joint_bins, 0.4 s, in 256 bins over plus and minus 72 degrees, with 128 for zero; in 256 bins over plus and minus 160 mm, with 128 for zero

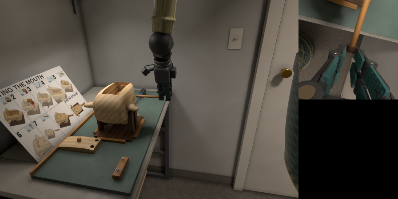R joints 136 13 -5 130 -92 -20 70, 539 -373 1001, 3 -26 -97, 12 -96 26, 19. Torso joints 814. Base. Camera 293 341 1329, 37 -83 -42, -92 -39 -4

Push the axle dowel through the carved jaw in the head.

125 127 128 127 121 129 132 0 128 128 128 128
